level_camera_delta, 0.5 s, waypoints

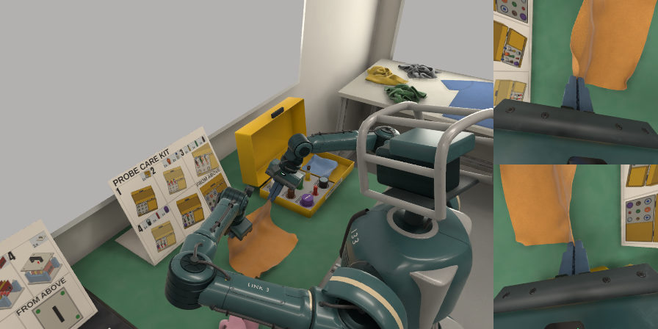R 86 828 1038, -39 92 -7, -82 -31 47, 2. L -42 827 865, -5 91 40, 72 31 -62, 2. Base. Camera 1753, 0 56 83, 100 0 0

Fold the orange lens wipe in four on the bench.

R520513478506487507498 L518513477505514508499 B500500500
